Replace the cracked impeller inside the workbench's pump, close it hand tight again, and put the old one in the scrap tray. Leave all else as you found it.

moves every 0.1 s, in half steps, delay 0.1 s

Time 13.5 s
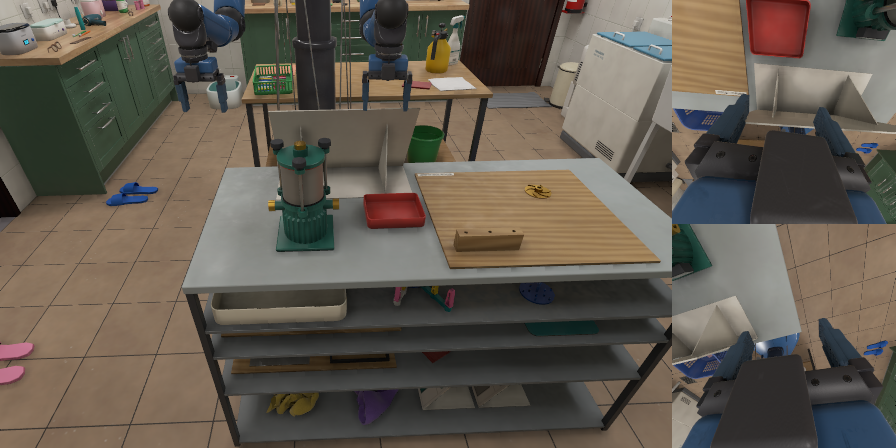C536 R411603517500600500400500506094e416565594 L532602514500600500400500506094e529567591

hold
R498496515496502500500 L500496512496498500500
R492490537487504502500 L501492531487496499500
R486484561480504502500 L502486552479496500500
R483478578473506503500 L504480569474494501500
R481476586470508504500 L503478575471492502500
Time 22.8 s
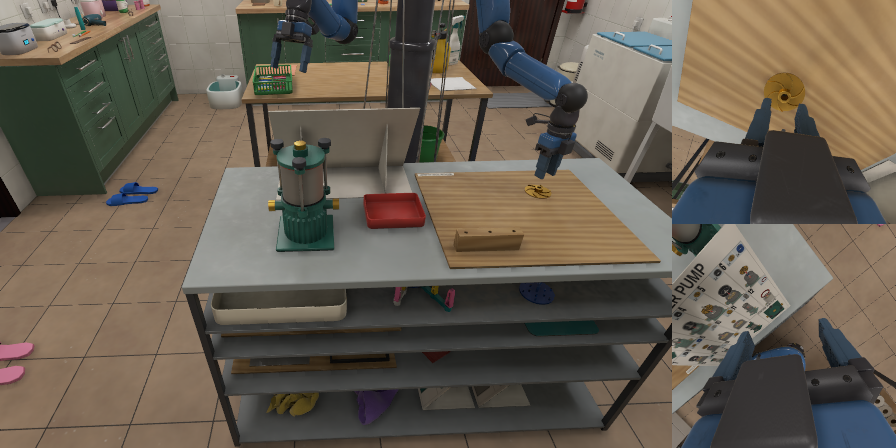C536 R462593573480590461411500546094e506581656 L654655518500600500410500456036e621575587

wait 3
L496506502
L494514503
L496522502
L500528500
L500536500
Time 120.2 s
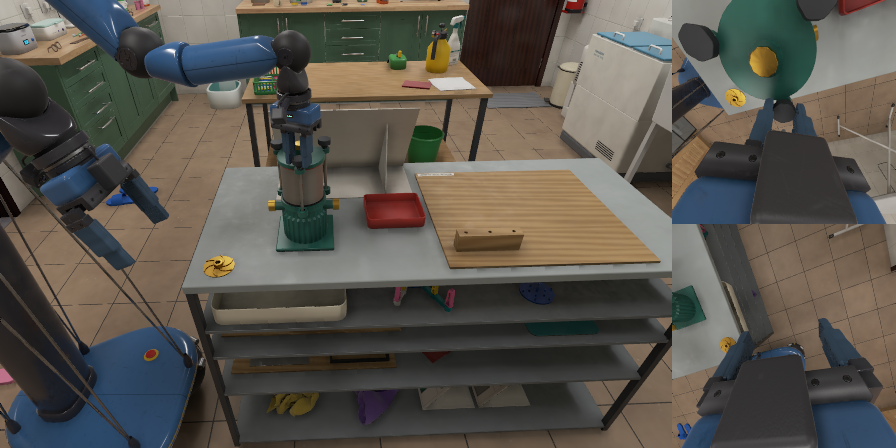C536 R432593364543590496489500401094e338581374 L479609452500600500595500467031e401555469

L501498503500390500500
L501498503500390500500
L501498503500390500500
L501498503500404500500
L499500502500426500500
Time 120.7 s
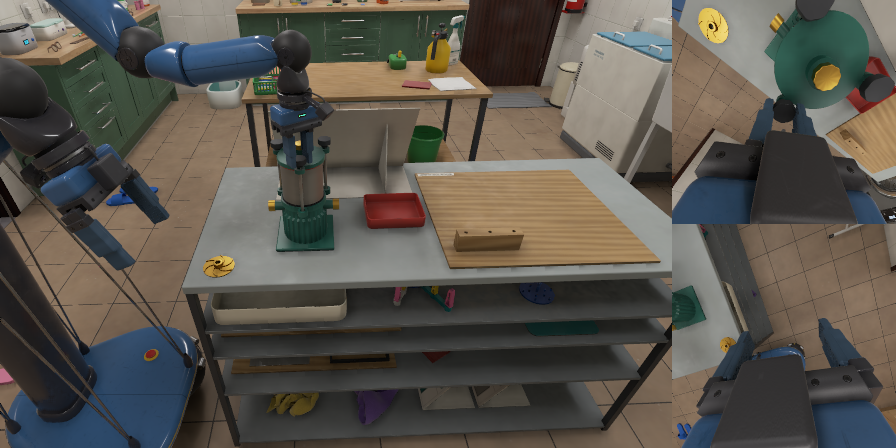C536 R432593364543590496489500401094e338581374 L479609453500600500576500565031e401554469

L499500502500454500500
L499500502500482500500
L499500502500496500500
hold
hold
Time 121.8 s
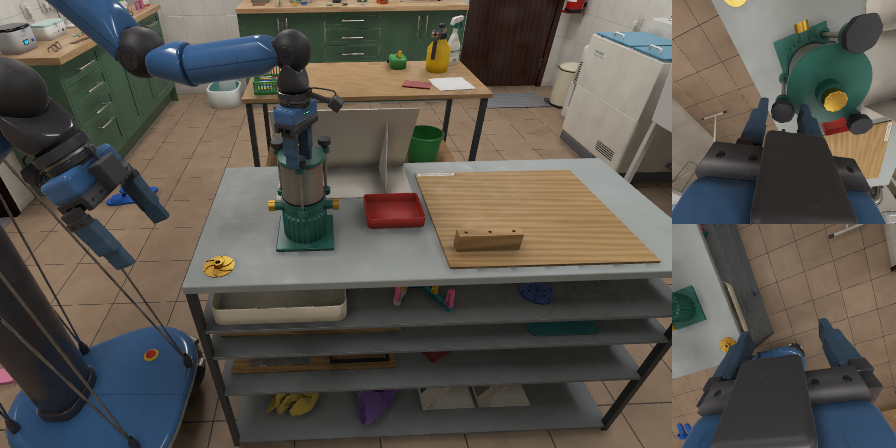C536 R432593364543590496489500401094e338581374 L479609453501600500546500589044e401555469

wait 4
L498502499
hold
hold
hold
L500482500
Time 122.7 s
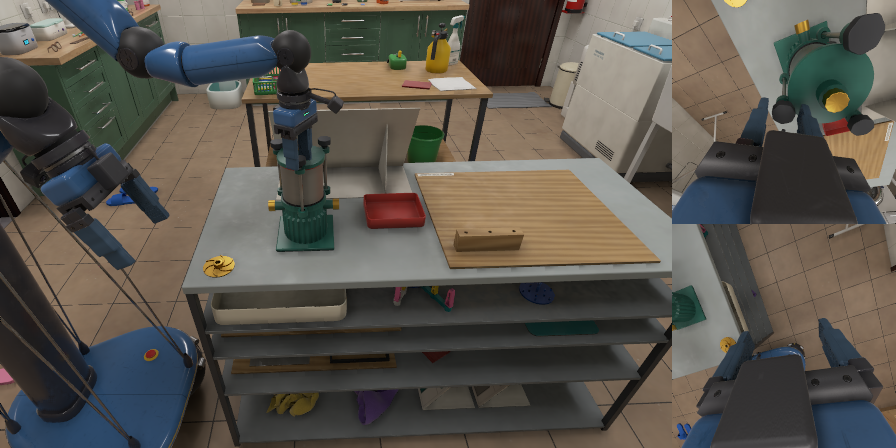C536 R432593364543590496489500401094e338581374 L479610453500600500546500589044e401555469

L500466500500502500500
L498468503500506500500
L496478507502516501500
L493484512500538500500
L488488516500560500500
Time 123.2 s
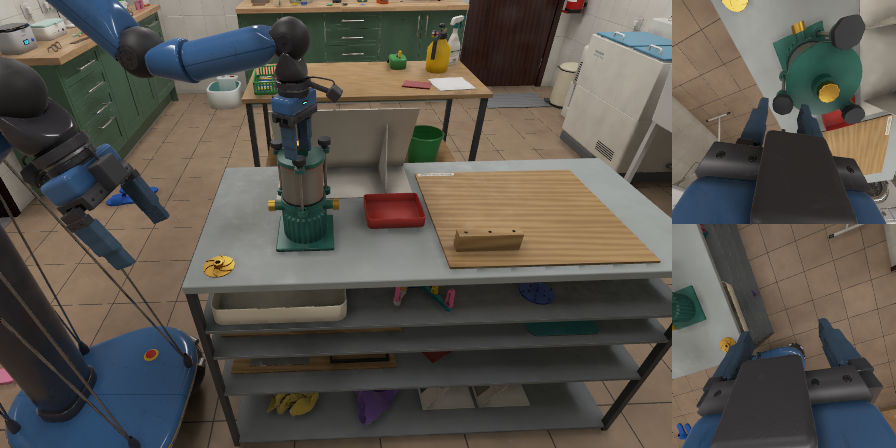C536 R432593364543590496489500401094e338581374 L479603453500600500551500586044e401555469

L484490523500578500500
L480488530500590500500
L481488533500596500500
L478492534500598500500
L477498535500596500500
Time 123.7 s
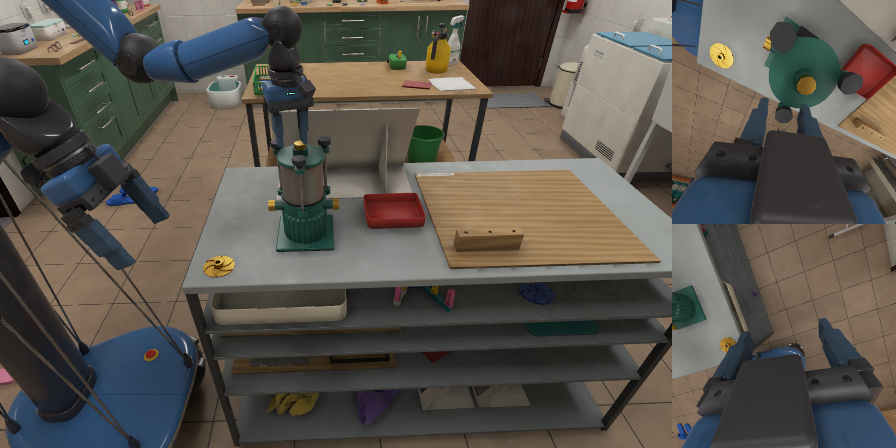C536 R432593364543590496489500401094e338581374 L475600460501600500596499527044e397559473

L478500534500596500500
L480502530502596501500
L482506527502598501500
L485506526500598500500
L482506527500596500500
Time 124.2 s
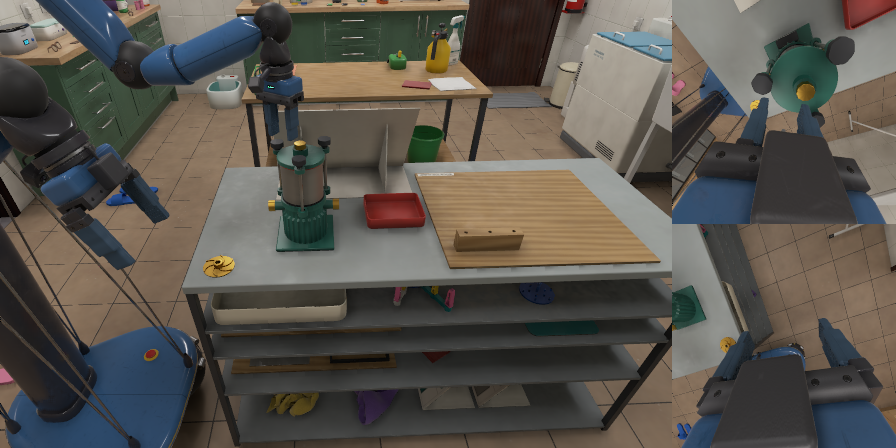C536 R432593364543590496489500401094e338581374 L469600469501600500579499439044e392563477

L482508527500594500500
L482510527500590500500
L485508522502574501500
L491504516502552501500
L495502509500526500500
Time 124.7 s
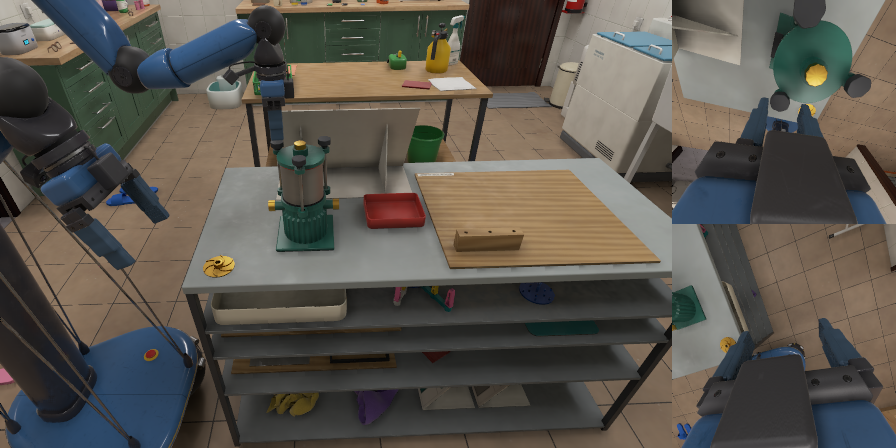C536 R432593364543590496489500401094e338581374 L465603476500600500507500400044e388566480

L499502502500508500500
hold
hold
hold
hold
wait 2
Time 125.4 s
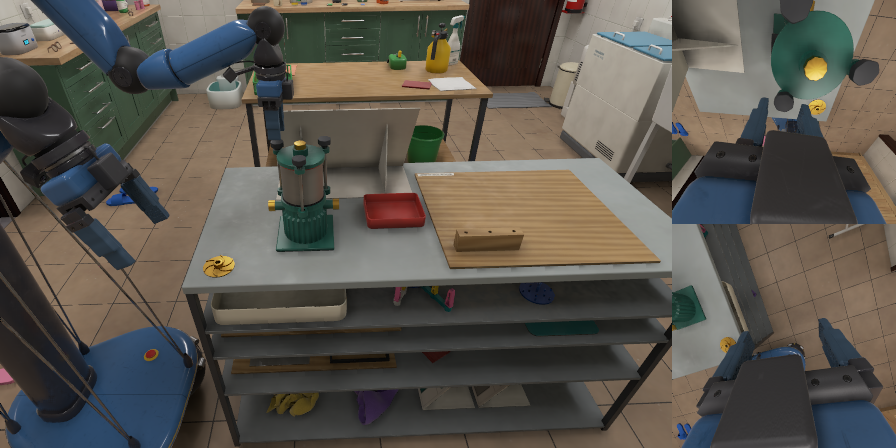C536 R432593364543590496489500401094e338581374 L464603477500600500495500400044e387566480

L498518499
L498534499
L498534499
L498524499
L500514500
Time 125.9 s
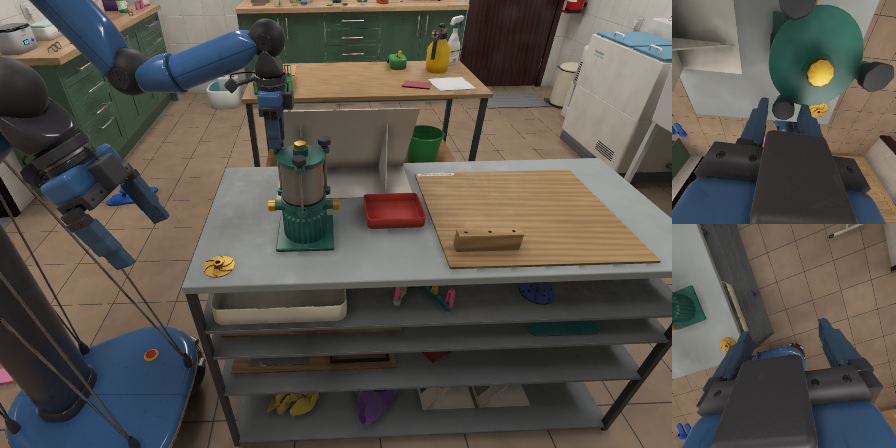C536 R432593364543590496489500401094e338581374 L464609477500600500495500400044e386567480

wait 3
L500498500500500500460
L500498500500500500460
L500500500500500500460
hold
L497500501500500500462
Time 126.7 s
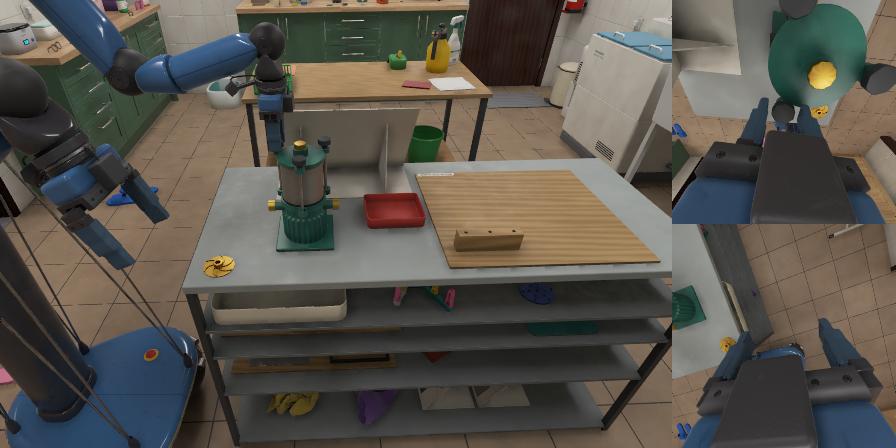C536 R432593364543590496489500401094e338581374 L464611477500600500495500400038e386568480

hold
hold
hold
L498498499500454500500
L498498499500408500500
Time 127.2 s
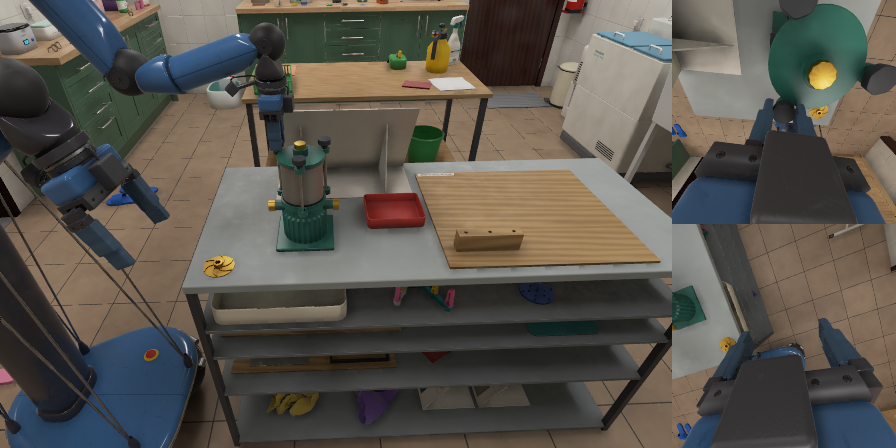C536 R432593364543590496489500401094e338581374 L464611477500600500500500400031e385568480

L498498499500392500500
L498498499500390500500
L498498499500390500500
L498498499500390500500
L500498500500392500500
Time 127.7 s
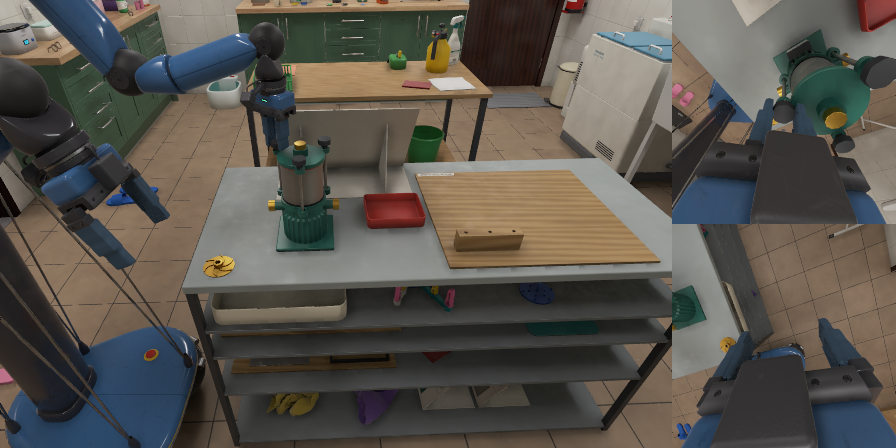C536 R432593364543590496489500401094e338581374 L464611477500600500586500449031e385568480

L500498500500392500500
L500498500500390500500
L500498500500390500500
L500498500500392500500
L500498500500392500500
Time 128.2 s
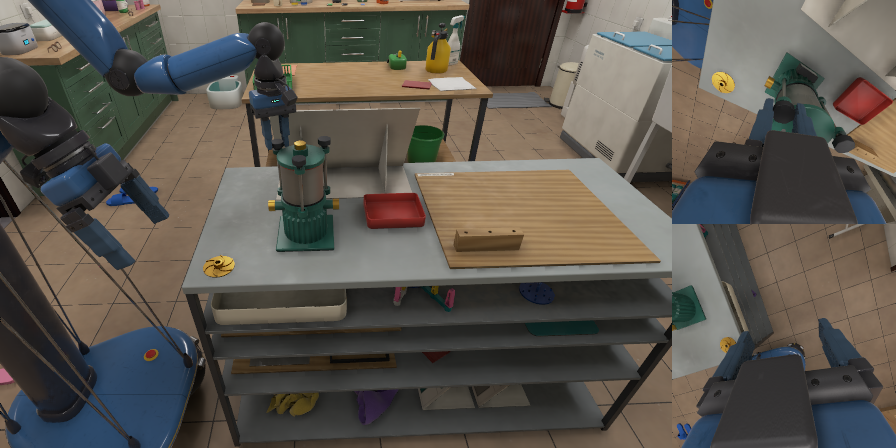C536 R432593364543590496489500401094e338581374 L464611477501600500588500548031e385568480

L500498500500396500500
L500498500500408500500
L500498500500444500500
hold
hold
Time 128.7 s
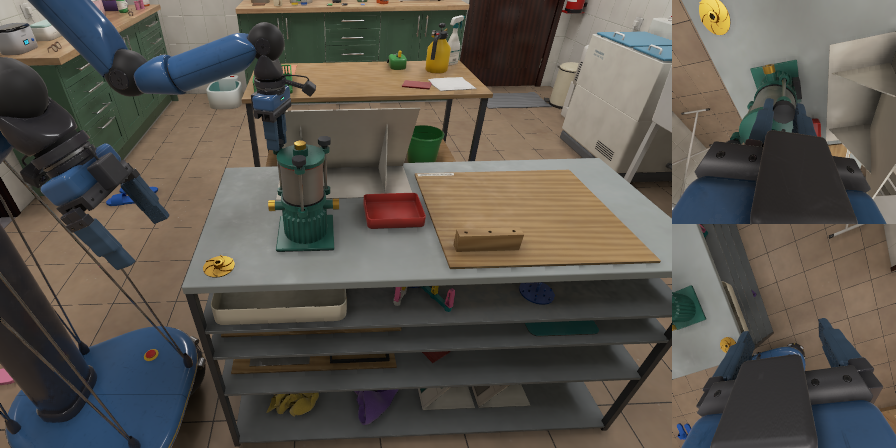C536 R432593364543590496489500401094e338581374 L464611477501600500531500595031e385568480

hold
hold
hold
L502498501
hold
hold
L502498501500500500514
L502498501500500500513
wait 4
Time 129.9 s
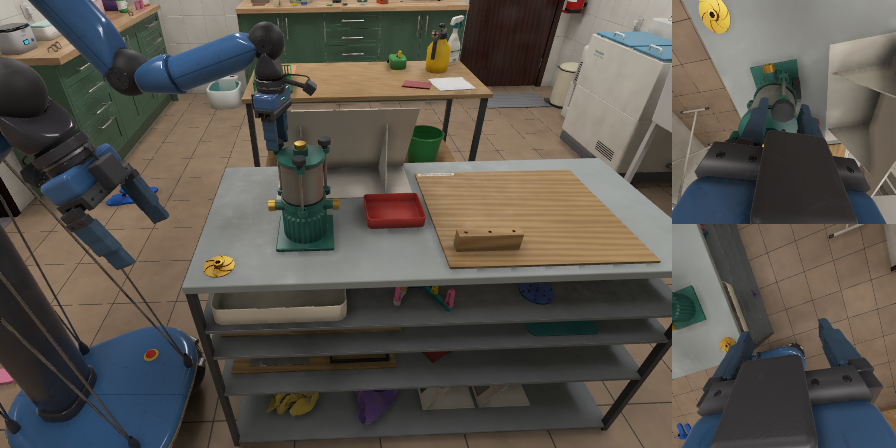C536 R432593364543590496489500401094e338581374 L464610477501600500531500595044e385568480

L498500499500524500500
L498500499500570500500
L498500499500600500500
L500498500500608500500
L500498500500608500500
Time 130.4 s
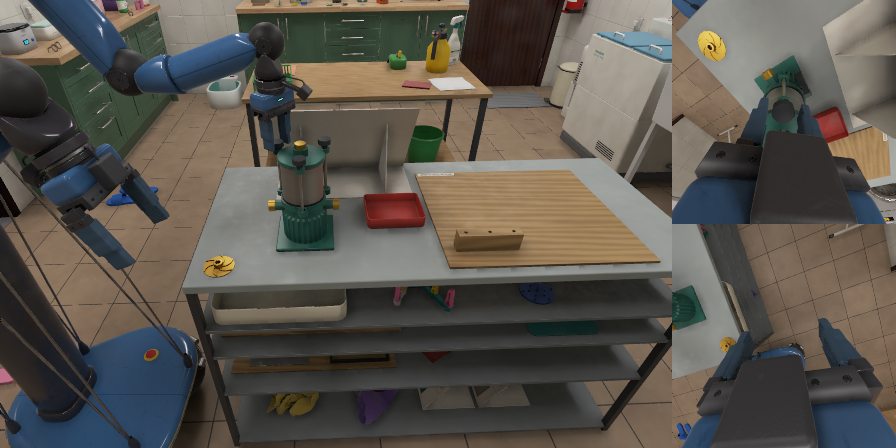C536 R432593364543590496489500401094e338581374 L464610477501600500570499572044e385568480

L500500500500608500500
L500500500500610500500
L500500500500610500500
L499500502500608500500
L499500502500608500500
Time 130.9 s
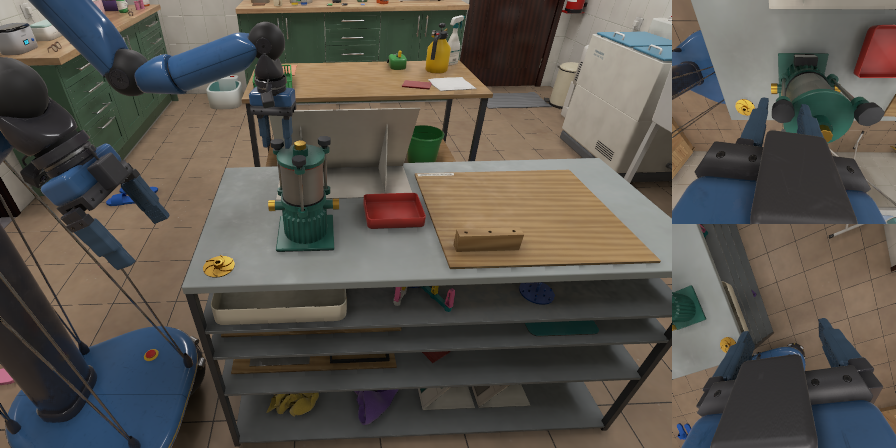C536 R432593364543590496489500401094e338581374 L464610477501600500597499476044e385568480

L498498499500608500500
L498498499500610500500
L500500500500610500500
L500500500500608500500
L500498500500608500500
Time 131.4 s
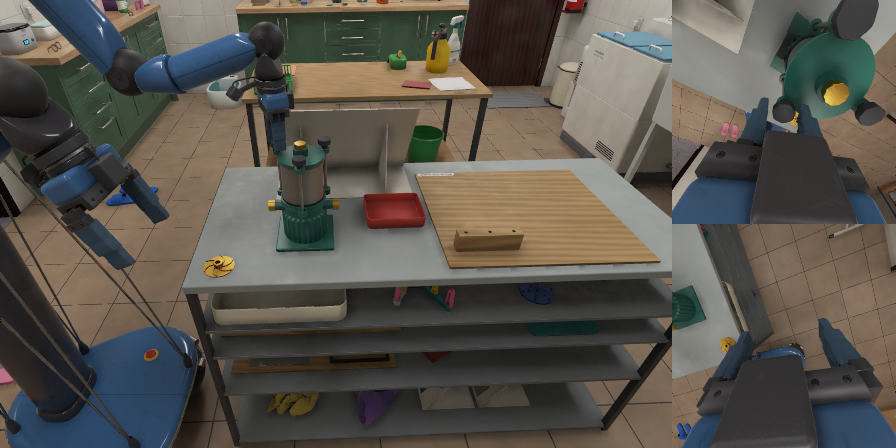C536 R432593364543590496489500401094e338581374 L464610477500600500528500404044e385568480

L500498500500610500500
L500500500500610500500
L500500500500608500500
L500500500500608500500
L500500500500610500500
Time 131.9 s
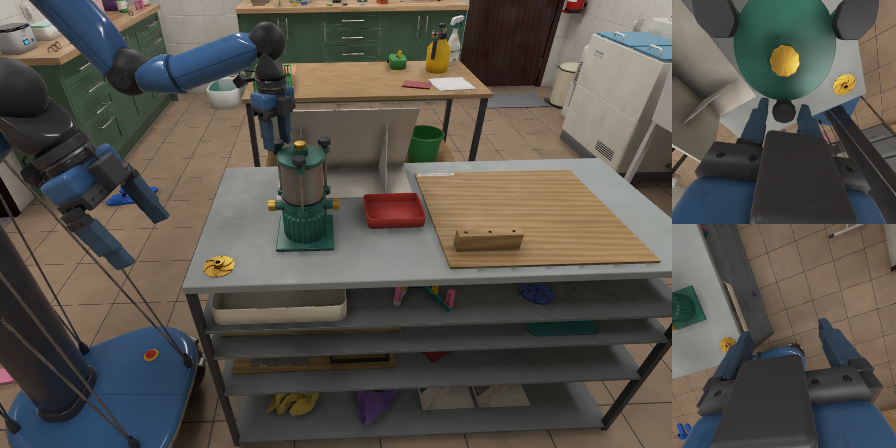C536 R432593364543590496489500401094e338581374 L464610477500600500431500427044e386567480

L500498500500610500500
L500498500500608500500
L500498500500608500500
L500500500500610500500
L500500500498608499500
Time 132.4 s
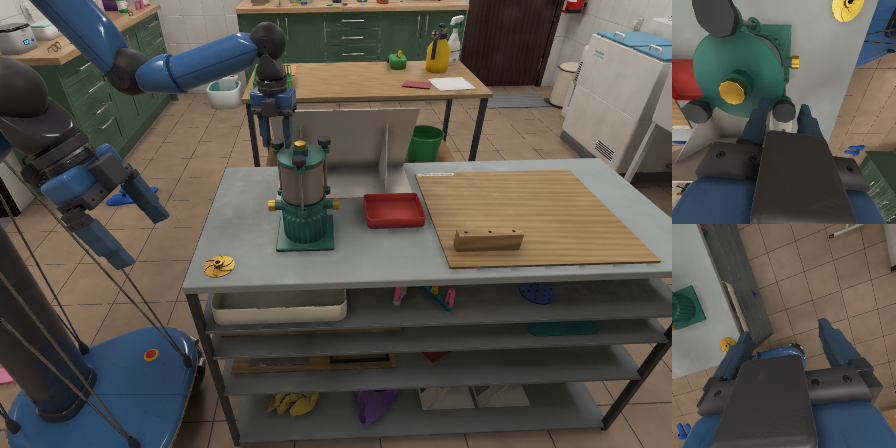C536 R432593364543590496489500401094e338581374 L464610477499600500403499523044e386567480

L497500501498608499500
L497498501501602498500
L500500500501590498500
L500500500500564500500
L500500500500530500500
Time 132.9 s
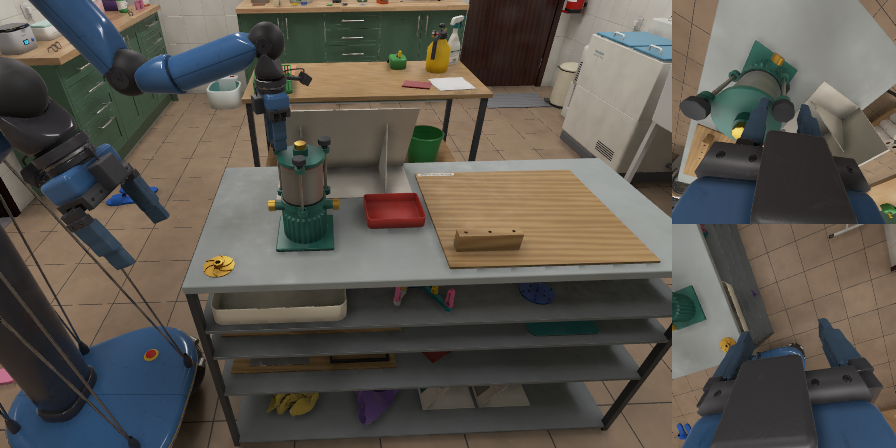C536 R432593364543590496489500401094e338581374 L464610477500600501465500594044e385568480

hold
hold
L500500500500498500460
L500500500500500500460
L500498500500500500460
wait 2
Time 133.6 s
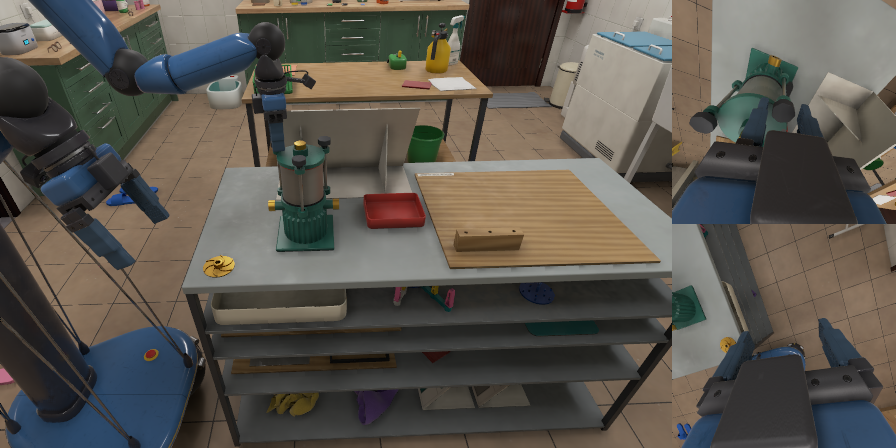C536 R432593364543590496489500401094e338581374 L464610477500600501477499597044e386568480

L499500502500500500468
hold
hold
L499500502500474500500
L497500501500430500500
L497500501500402500500
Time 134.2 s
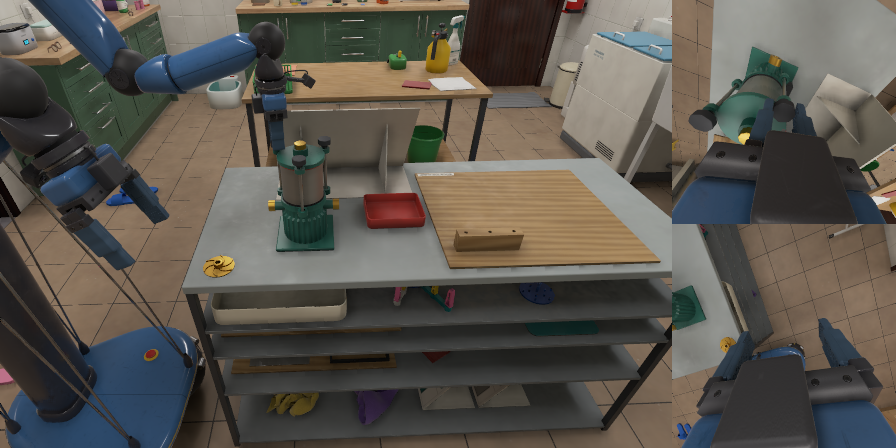C536 R432593364543590496489500401094e338581374 L464610477500600501470500595031e386568480

L498500499500392500500
L498500499500390500500
L500500500500392500500
L500500500500392500500
L500500500500390500500
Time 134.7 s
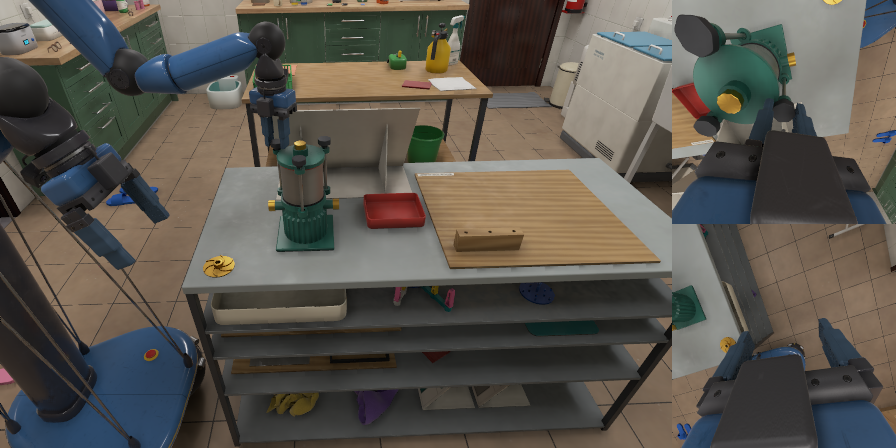C536 R432593364543590496489500401094e338581374 L464610477500600500403500526031e386568480

L500500500500390500500
L500500500500390500500
L500500500500390500500
L500500500500392500500
L500500500500392500500
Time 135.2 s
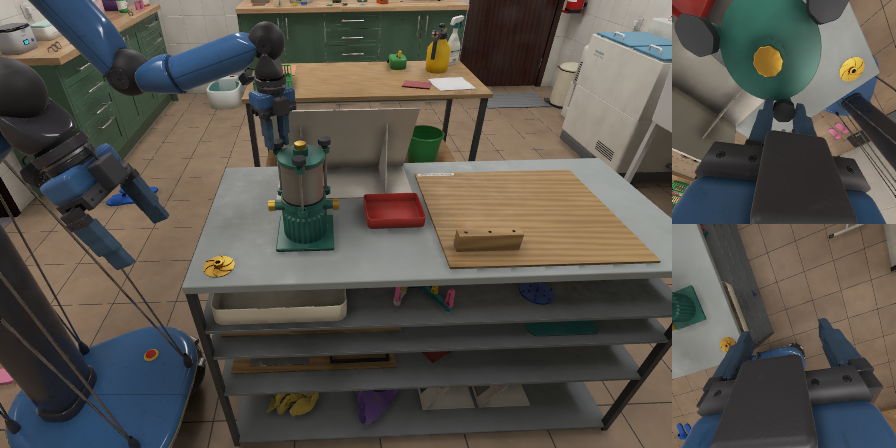C536 R432593364543590496489500401094e338581374 L464610477500600500429500429031e386568480

L502500501500390500500
L502500501500390500500
L502500501500390500500
L502500501500390500500
L502500501500392500500
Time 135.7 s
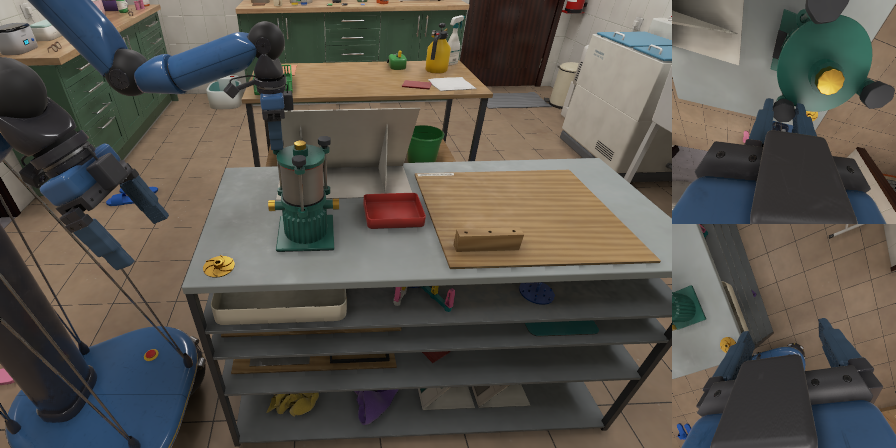C536 R432593364543590496489500401094e338581374 L464610477500600500525500403031e385568480

L502500501500392500500
L502500501500390500500
L501500503500390500500
L501500503500390500500
L501500503500390500500
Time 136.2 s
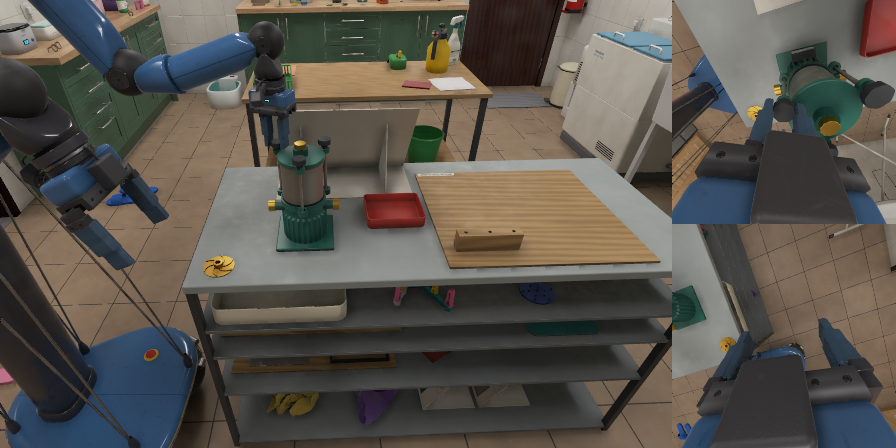C536 R432593364543590496489500401094e338581374 L464610477500600500596500473031e385568480

L501500503500392500500
L501500503500392500500
L501500503500390500500
L499500502500396500500
L499500502500410500500
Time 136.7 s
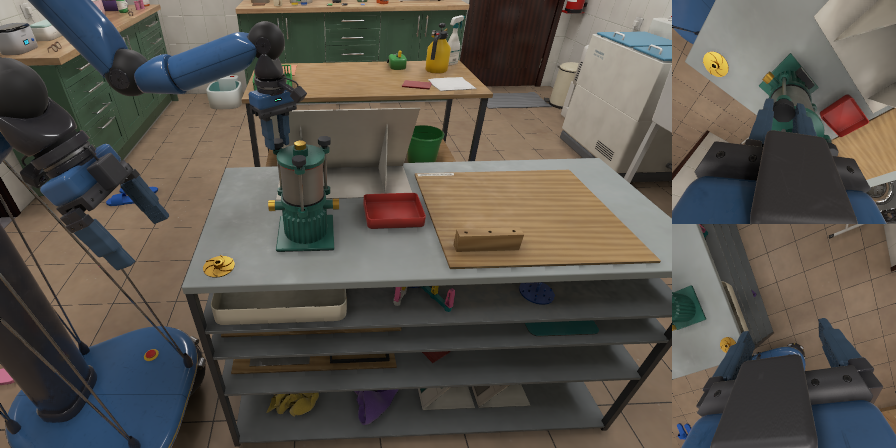C536 R432593364543590496489500401094e338581374 L464610477501600500571499570031e385568480

L499500502500436500500
L499500502500470500500
hold
hold
L499500502500500500514
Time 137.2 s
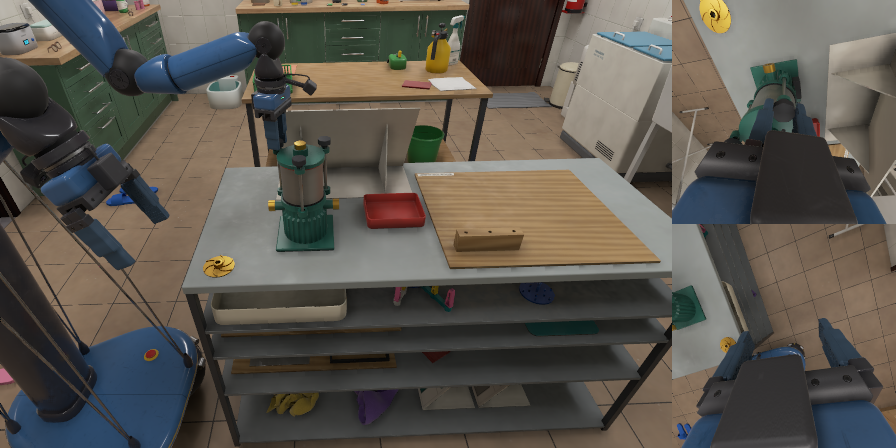C536 R432593364543590496489500401094e338581374 L464610477501600500531499595031e385568480

L499500502500500500513
hold
hold
hold
hold
L500498500500508500500
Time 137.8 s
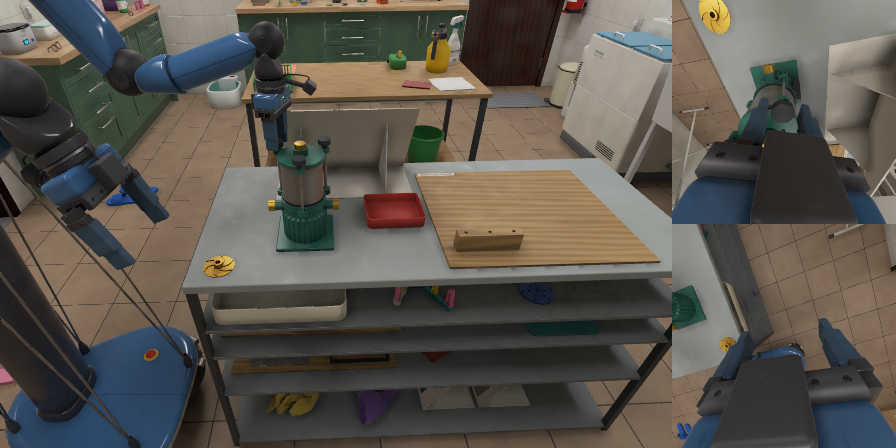C536 R432593364543590496489500401094e338581374 L464610477501600500530499595044e385568480

L500498500500548500500
L500500500500588500500
L500500500500604500500
L498500499500608500500
L498500499500610500500
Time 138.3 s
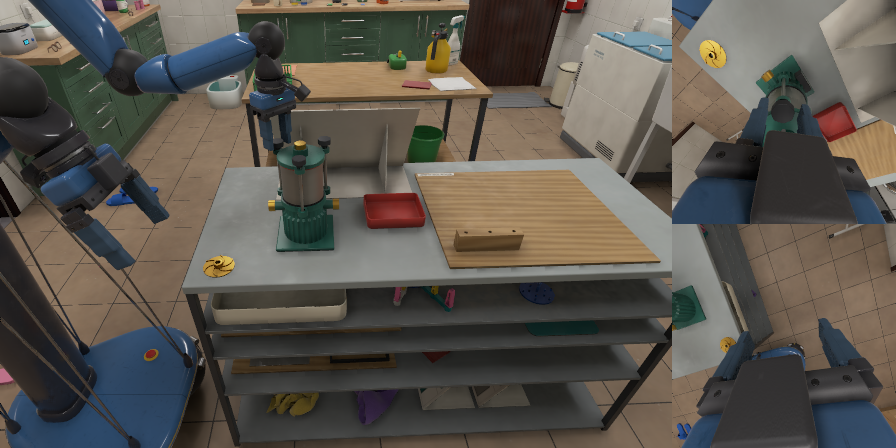C536 R432593364543590496489500401094e338581374 L464610477501600500569499572044e385568480

L500500500500610500500
L500498500500610500500
L500498500500608500500
L500500500499608502500
L500500500499610502500
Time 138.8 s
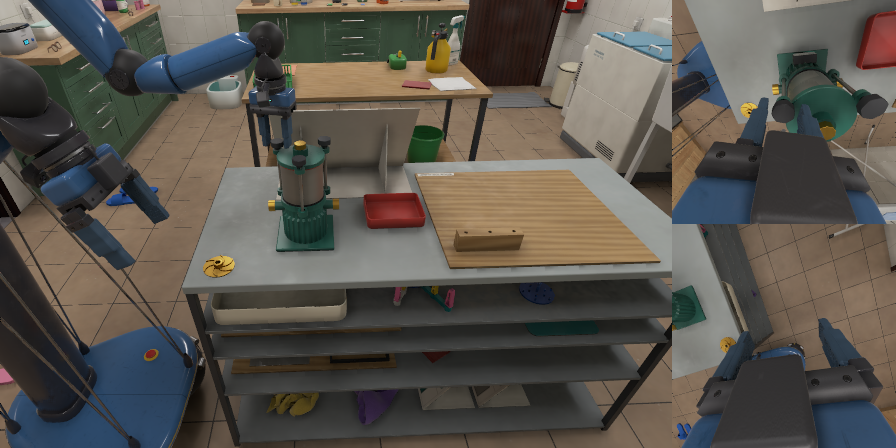C536 R432593364543590496489500401094e338581374 L464610477501600500594499466044e385568480

L500498500500610500500
L500498500500608500500
L498500499500608500500
L498500499498610499500
L500500500500610500500
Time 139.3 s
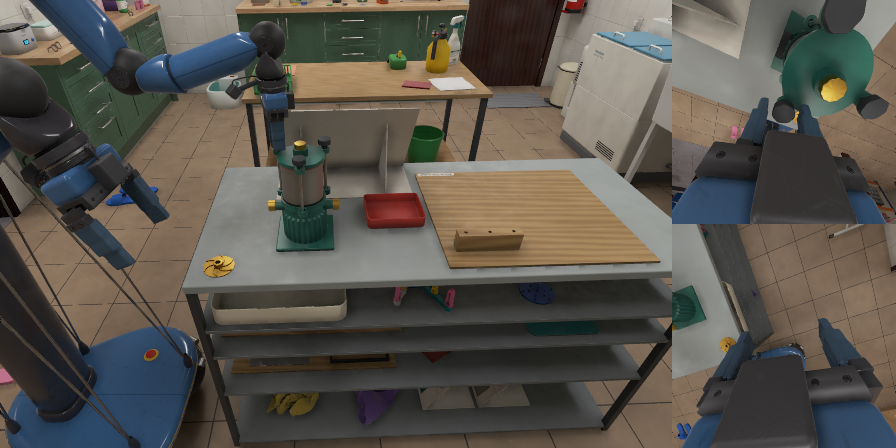C536 R432593364543590496489500401094e338581374 L464610477500600500518500402044e386567480

L499500502500608500500
L500500500500608500500
L500498500500608500500
L500498500500610500500
L500500500500610500500
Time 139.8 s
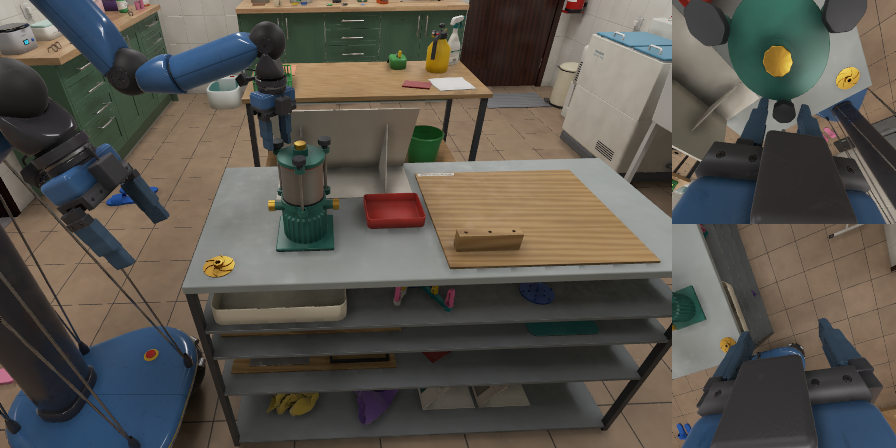C536 R432593364543590496489500401094e338581374 L464610477499600500424500435044e386567480

L500500500500608500500
L500498500500608500500
L500498500498610499500
L500500500498610499500
L499500502500608500500
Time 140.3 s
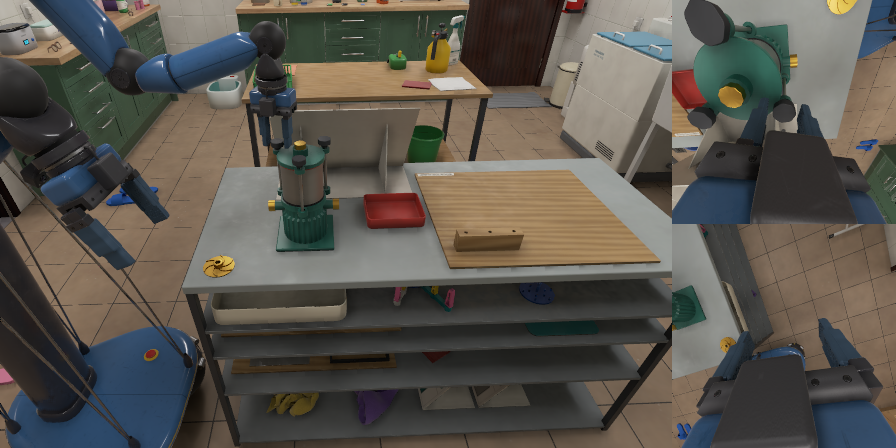C536 R432593364543590496489500401094e338581374 L464610477500600500406500533044e386567480

L497500501500606500500
L498500499500598500500
L500500500500582500500
L500498500500548500500
hold
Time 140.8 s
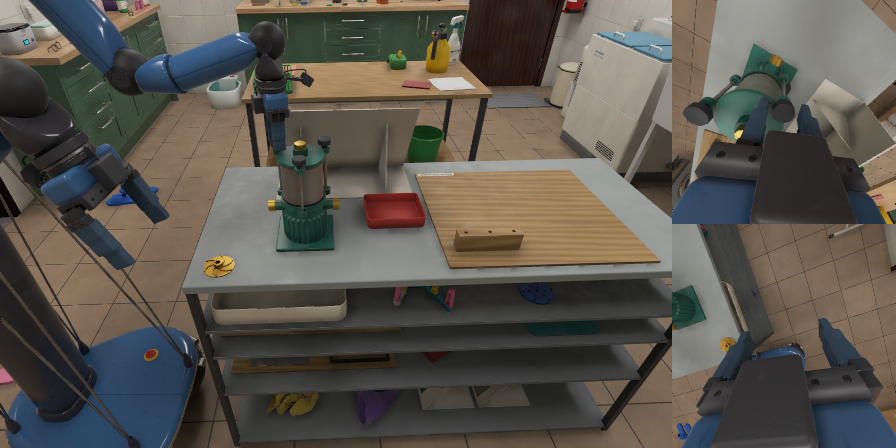C536 R432593364543590496489500401094e338581374 L464610477500600501471499596044e386567480

L500500500
L500500500500500500460
L500500500500500500460
L500500500500500500460
hold
hold
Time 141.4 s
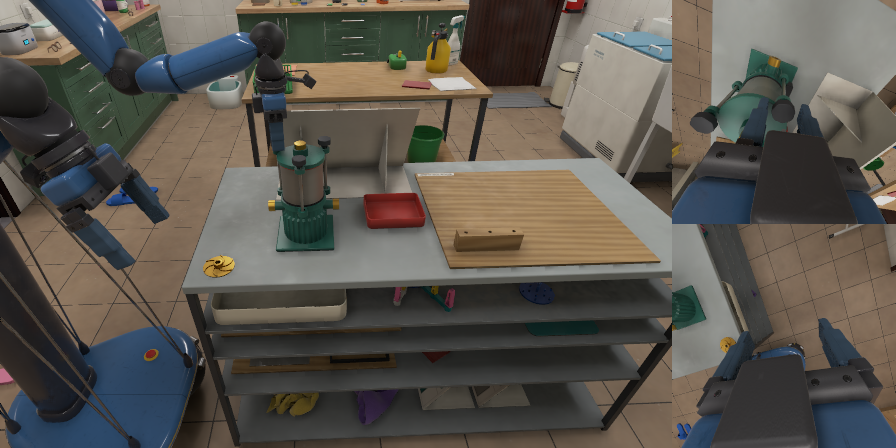C536 R432593364543590496489500401094e338581374 L464610477500600501478499598037e386567480

L499498502500498500468
L499498502498492499500
L499498502501454498500
L500498500500412500500
L500498500500394500500
